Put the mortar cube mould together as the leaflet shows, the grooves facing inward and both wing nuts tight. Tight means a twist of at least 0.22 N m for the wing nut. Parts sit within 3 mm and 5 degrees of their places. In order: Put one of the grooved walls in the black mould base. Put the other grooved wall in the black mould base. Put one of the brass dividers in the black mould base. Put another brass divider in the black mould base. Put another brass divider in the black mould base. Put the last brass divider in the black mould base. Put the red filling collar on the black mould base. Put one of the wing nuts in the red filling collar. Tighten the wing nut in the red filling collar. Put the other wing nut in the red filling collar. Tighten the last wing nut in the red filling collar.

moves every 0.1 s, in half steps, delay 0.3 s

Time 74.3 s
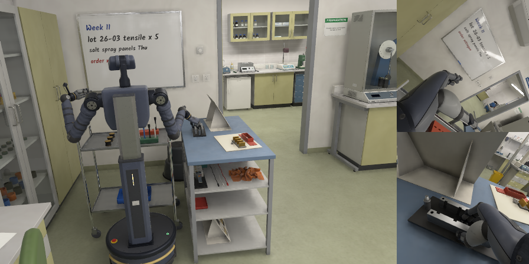C518 R487691877501595531600498503011t515533624i524558625m506558626r490543556l478541551e446674786 L277594847587492549549495413096t515512623i521394624m504394625r487393622l472396602e270662758

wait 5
R499498499t502517494i498493497m499490495
R499500499t501505499i499498500m500497499
R499502499t500499500i500501500m500501500
Rt500498500i501502500m500502500
Rt500497500i501503500m500503500
R500502500t500496500i500505500m500505500
Rt500492500i500509500m500510499r500500503l500499504
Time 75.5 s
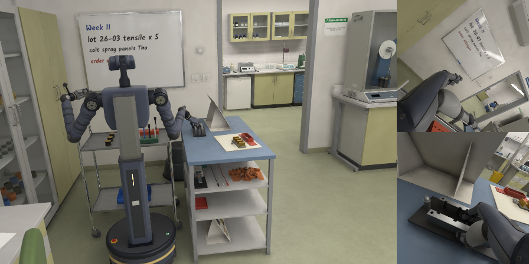C518 R487691877501595531600498503014t514531624i524560625m506560626r490543556l478541551e446674786 L277594847587492549549496413096t515512623i521394624m504394625r487393622l472396602e270662758

Rt501495500m500508499r500499504l500499503
Rr500498507l501498506
Rl501499504
R503496500m500503500r500500503l500500503
R503480500m500503500r500500502l500500502
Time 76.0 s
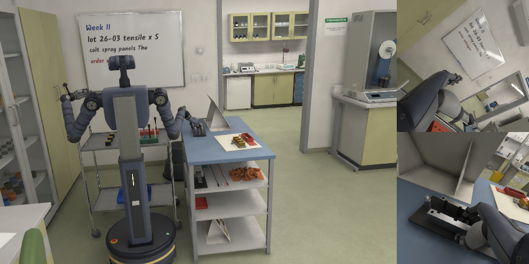C518 R487692877501595531600498503029t515524624i524569625m506567625r490542560l478540555e446674786 L277594847587492549549495413096t515512623i521394624m504394625r487393622l472396602e270662758

R503460500i499500500m500504501r500500502
R504440496499496501500m500501500r500499503
R514430486497490500500m500499500r500499501l501500501
R538438465490476499500r500499501
R562452444484462499500
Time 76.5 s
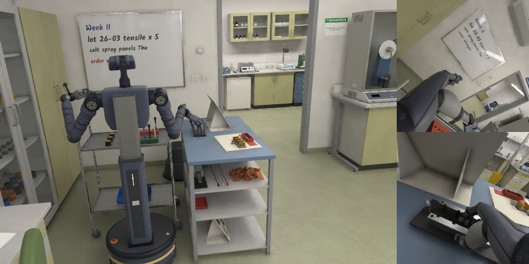C518 R488684876501595531600498504032t515524624i524570625m506571625r490541565l478539559e447673788 L277594847587492549549496413096t515512623i521394624m504394625r487393622l472396602e270662758

R578468431483454497500e585486444
R584480425482450496500
R584488423482446493500
R584492423482446490500
R584496423482446487500
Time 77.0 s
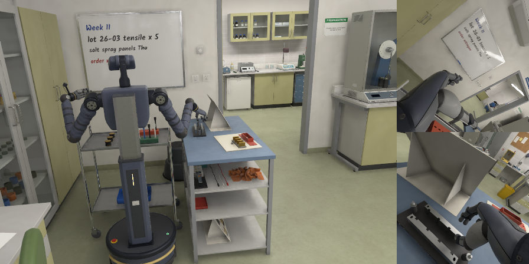C518 R504672861495598517592498539031t515524624i523570625m506569625r490540566l479539559e465669778 L277594847587492549549496413096t515512623i521394624m504394625r487393622l472396602e270662758

R582498421485446487500
R582502421486446486500
R582504421487446484500
R581506420489448483500
R580508418492448480500
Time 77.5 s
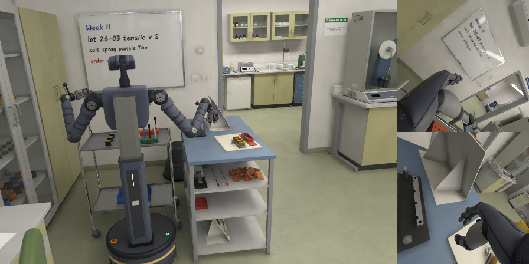C518 R528671838503600499560499580031t515524624i523570625m506569625r490540566l479539559e481661756 L277594847587492549549496413096t515512623i521394624m504394625r487393622l472396602e270662758

R580512418493446479500
R581514420494446480500
R578520423497450480500
R570526428499454482500
R557534441499462484500
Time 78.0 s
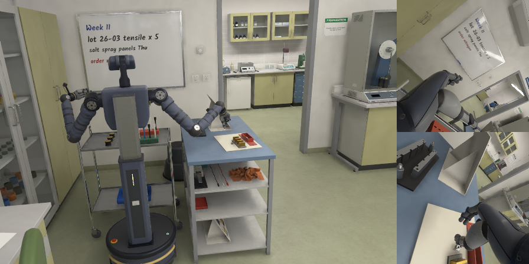C518 R551674816522598498513499599031t515524624i523570625m506569625r490540566l479539559e488652741 L277594847587492549549496413096t515512623i521394624m504394625r487393622l472396602e270662758

R545540455500470486500
R526540475500482492500
R510532490
R500516497499498499500
R497504500
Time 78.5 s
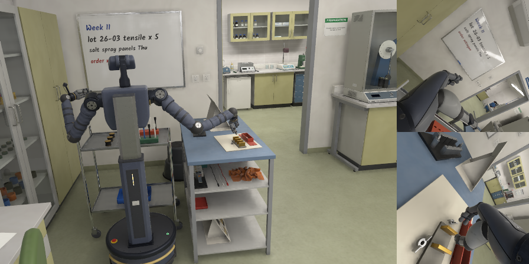C518 R566683802533594507481500598031t515524624i523570625m506569625r490540566l479539559e490649738 L277594847587492549549496413096t515512623i521394624m504394625r487393622l472396602e270662758

hold
R500500500
R500502500t500505500i500495500m500496500
R501508501
R501514501i500495500m500495500
R501518501t500504500i500495500m500495500
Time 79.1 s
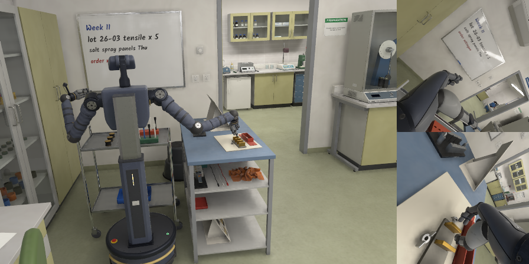C518 R566685802534594506481500598031t515524624i523569625m506569625r490540566l479539559e490649738 L277594847587492549549496413096t515512623i521394624m504394625r487393622l472396602e270662758

R500522500t500504500i500495500m500495500
R500518500i500495500m500495500
R500512500t500504500i500495500m500495500
R500506500t500504500i500495500m500495500
R500502500501500501500t500504500i500495500m500495500
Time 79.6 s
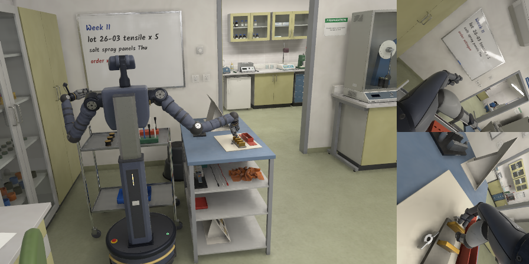C518 R566690802534594506481500598015t515531624i523561625m506562625r490540566l479539559e489650739 L277594847587492549549496413096t515512623i521394624m504394625r487393622l472396602e270662758

Rt499504500i500494500m500495500
R500500500500500500500t499500500i500499500m500495500
Rt500503499i500498499m500499499
Rt501508497i499497498m500498498r500500499l500500499
Rt501513496i499495498m500497498r500500497l500500497
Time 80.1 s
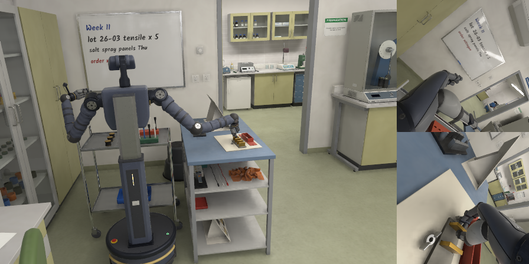C518 R566691802533594507481500598006t515534625i524555626m506555626r490540566l479539559e489650739 L277594847587492549549496413096t515512623i521394624m504394625r487393622l472396602e270662758

Rm500496498
R500496500t501510497i499494498m499495498r500500497
R500490500r500500497l501501498
R500474500l501501498
R500458500r500500497l501501498
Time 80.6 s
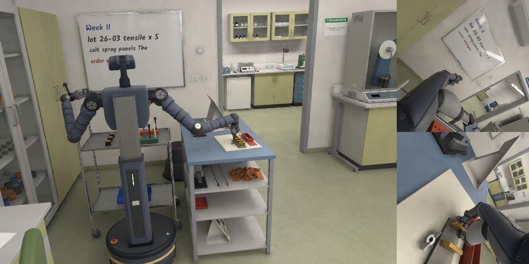C518 R566691802533594507481500598004t515536624i524555626m507555625r490540563l479539557e489650739 L277594847587492549549496413096t515512623i521394624m504394625r487393622l472396602e270662758

R497438503r500500497l500500498
R490426510
R473432535500502500500r500501497l500500498
R454446559
R440462576500504500500
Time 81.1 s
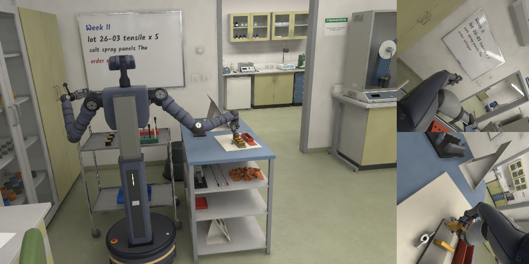C518 R566680803533594507481500598004t515536624i524555626m506555625r490540559l479540554e491647737 L277594847587492549549496413096t515512623i521394624m504394625r487393622l472396602e270662758

R435474585500504500500r500501499l500501499
R432484587500504500500
R429488590500504500500
R427490592501504501500r499501499l500501499
R429492590501504501500
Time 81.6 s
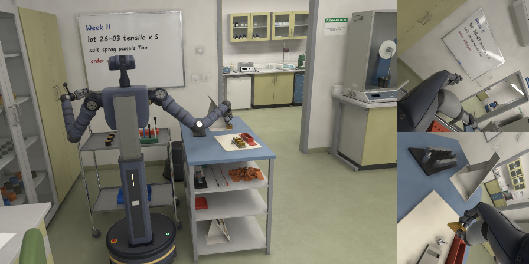C518 R551669821534594505484500599004t515536624i524555626m506555625r490541557l478541552e492648742 L277594847587492549549496413096t515512623i521394624m504394625r487393622l472396602e270662758

R429496590500504500500e505504551
R429496590500504500500
R427498592501504501500
R427500592501504501500
R429504590501504499500
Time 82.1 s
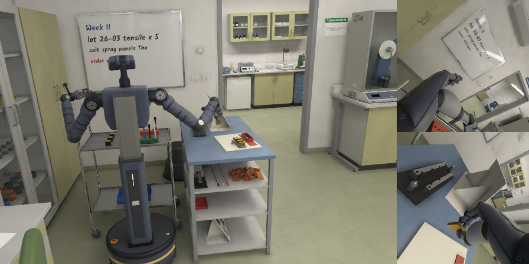C518 R531667846534594503488501599004t515536624i524555626m506555625r490542556l478542551e494649754 L277594847587492549549496413096t515512623i521394624m504394625r487393622l472396602e270662758

R430506589501504499500
R430508589501504501500
R430510589e477506582
R433514586501502501500
R437518579501504501500
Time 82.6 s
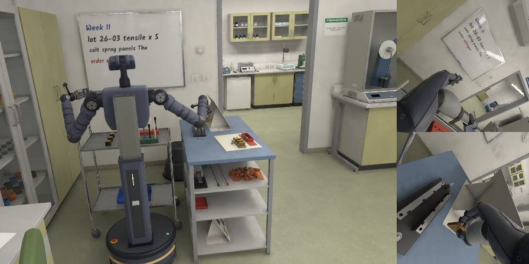C518 R512668871534594502492501600004t515536624i524555626m506555625r490542556l478542551e494646774 L277594847587492549549496413096t515512623i521394624m504394625r487393622l472396602e270662758

R446524568
R456530552501502499500
R473532530
R490528510
R499516501
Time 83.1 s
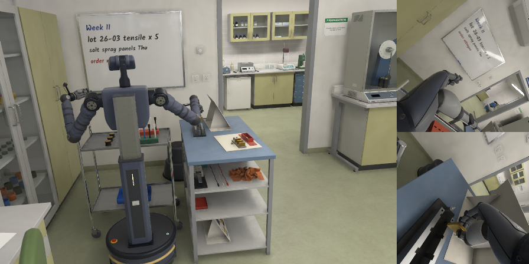C518 R495673893534594501496501600004t515536624i524555626m506555625r490542556l478542551e484649793 L277594847587492549549495413096t515512623i521394624m504394625r487393622l472396602e270662758

hold
hold
hold
hold
hold
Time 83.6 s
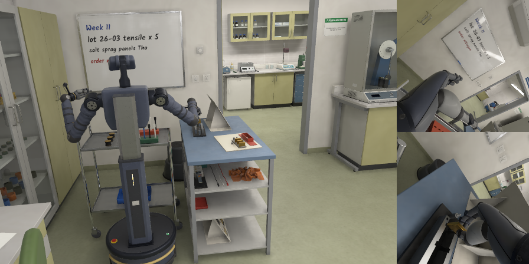C518 R493678895534594501496500600004t515536624i524555626m506555625r490542556l478542551e482651794 L277594847587492549549495413096t515512623i521394624m504394625r487393622l472396602e270662758

R500500500
R500502500
R500500500
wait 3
R500502500501500501500i498493497m500494497r500501500
R501506499
R501508499
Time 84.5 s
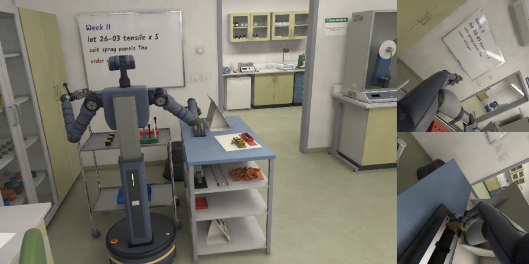C518 R493678896534594501496500600004t515536624i524555626m506555625r490542556l478542551e482651794 L277594847587492549549496413096t515512623i521394624m504394625r487393622l472396602e270662758

R500506500
R497506500
R499506499
hold
hold
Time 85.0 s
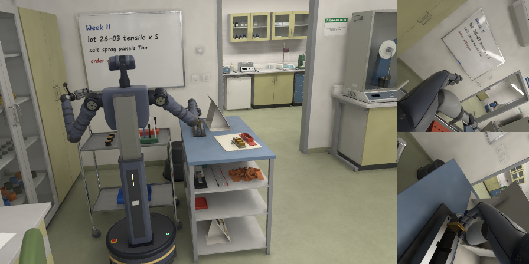C518 R493680896534594502496499600004t515536624i523554625m506555625r490543556l478542551e482651793 L277594847587492549549496413096t515512623i521394624m504394625r487393622l472396602e270662758

hold
R499500501
R499504501501498499500
R497506500
R499508499
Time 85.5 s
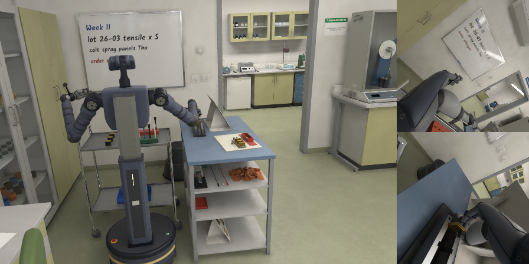C518 R493681896534594502496499600004t515536624i523554625m506555625r490543556l478542551e482652793 L277594847587492549549496413096t515512623i521394624m504394625r487393622l472396602e270662758

R500508500
R500510500
R500510500
R500510500
R500510500
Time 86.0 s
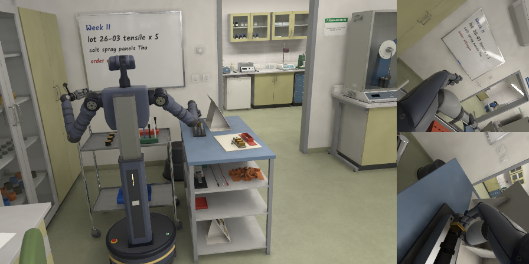C518 R493684896534594503495499600004t515536624i523554625m506555625r490543556l478542551e481652792 L277594847587492549549496413096t515512623i521394624m504394625r487393622l472396602e270662758

R500510500
R500508500
R499508499i499495498
R499510499
R500510500
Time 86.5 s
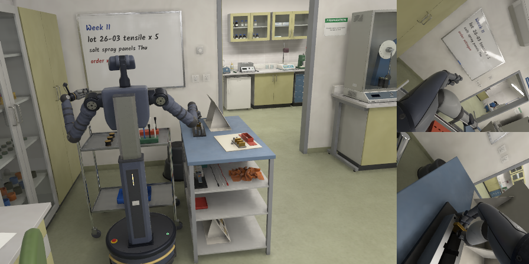C518 R493687896534594503495499600004t515536624i523554625m506555625r490543556l478542551e481653792 L277594847587492549549496413096t515512623i521394624m504394625r487393622l472396602e270662758

R500510500
R500510500
R500506500
hold
hold
